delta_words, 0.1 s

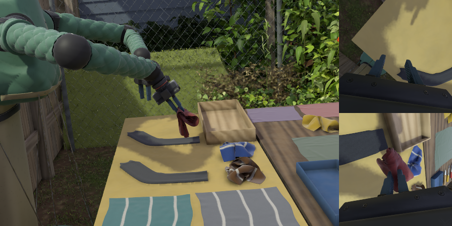R 4 511 1855, 53 85 -4, 85 -53 -5, 11. L -163 537 2250, 0 100 1, 61 1 -79, 50. Base. Camera 679, -2 27 96, 100 8 0

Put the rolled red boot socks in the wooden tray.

R right 35 up 2 away 18 ccw 1 tipright 1 close 11 L right 0 B500500500
